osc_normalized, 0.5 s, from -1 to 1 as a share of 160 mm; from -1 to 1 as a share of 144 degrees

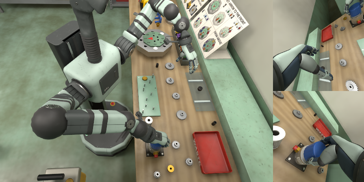R 486 -115 105, -1 -1 -100, 86 51 -1, 51, tips 15 7 105, 18 70 105, 3 71 105, -10 64 102. L 421 253 244, 0 -2 -100, -94 34 -1, 81, tips 13 10 103, 18 -89 104, 3 -89 105, -11 -90 102. Base. Camera 504 -369 845, -28 49 -83, 84 54 4

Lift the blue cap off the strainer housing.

[-0.015, -0.010, 0.003, 0.003, -0.001, 0.443, 0.10, -0.006, 0.023, -0.011, -0.001, -0.017, -0.007, 0.001, -0.006, -0.001, 0.000, 0.003, 0.001, 0.000, 0.000, 0.000, 0.000, 0.000, 0.000, -1.00, 0.000, 0.000, 0.000, 0.000, 0.000, 0.000, 0.000, 0.000, 0.000, 0.000, 0.000, 0.000, 0.000, 0.000, 0.000]
